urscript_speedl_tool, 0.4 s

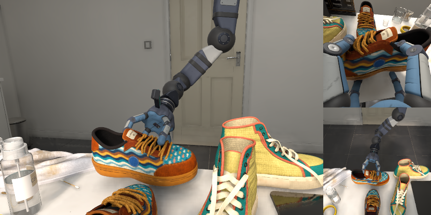R -54 236 536, -35 47 -81, -62 54 58, 124, tips 0 -76 146, 52 0 145, -3 64 146, -64 2 147. Base. Camera 1073, -1 23 97, 100 4 0

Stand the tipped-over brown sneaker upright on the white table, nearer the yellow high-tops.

speedl(in_tool([-0.041, 0.031, 0.028, 0.00, 0.03, 0.02]), a=5)
rq_move(70)
set_thumb([0.000, 0.000, 0.000])
set_index([0.000, 0.000, 0.000])
set_middle([0.000, 0.000, 0.000])
set_ring([0.000, 0.000, 0.000])
set_base([0.000, 0.000, 0.000])
